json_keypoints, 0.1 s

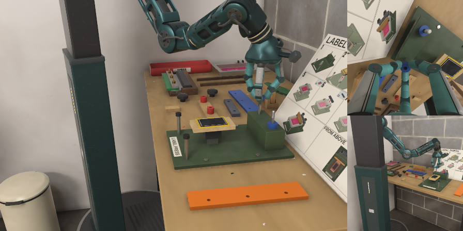R 281 -467 120, 0 0 -100, -96 29 0, 17, tips 0 -17 151, 15 9 151, -14 8 152. Base. Camera -253 -1122 412, 35 85 -39, 92 -40 -4
{"arm": {"points": [281.0, -467.6, 240.4, 298.1, -472.6, 120.4, 263.1, -462.1, 120.5], "thumb": [0.0, -16.5, 151.3], "index": [15.1, 8.7, 151.4], "middle": [-13.7, 7.9, 151.6]}, "base": [0.0, 0.0, 0.000]}

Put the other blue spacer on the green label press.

{"arm": {"points": [280.9, -467.8, 234.3, 291.0, -470.7, 114.3, 270.1, -464.4, 114.4], "thumb": [0.0, 1.6, 141.5], "index": [-8.8, -4.9, 135.4], "middle": [11.2, -5.0, 134.0]}, "base": [-0.2, 0.0, 0.000]}
